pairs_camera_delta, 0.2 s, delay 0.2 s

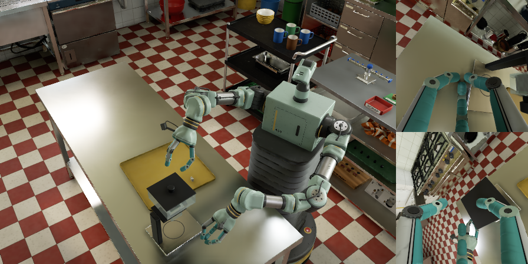R -94 119 1424, -41 91 4, 42 15 90, 63, tips 0 -40 147, 34 20 147, -34 20 147. L 32 425 1510, -65 72 25, -75 -55 -37, 11, tips 0 13 147, 12 -7 147, -11 -7 147. Base. Camera 1453, 0 -75 -66

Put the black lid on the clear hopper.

R: position x=+0 y=+0 z=+2 grip=-1 thumb thumb_x=+0 thumb_y=+0 thumb_z=+0 index index_x=-1 index_y=+0 index_z=+0 middle middle_x=+0 middle_y=+0 middle_z=+0 | L: position x=+0 y=+0 z=+0 grip=-1 thumb thumb_x=+0 thumb_y=+0 thumb_z=+0 index index_x=+0 index_y=+0 index_z=+0 middle middle_x=+0 middle_y=+0 middle_z=+0 | base forward=+0 left=+0 turn_left=+0.0
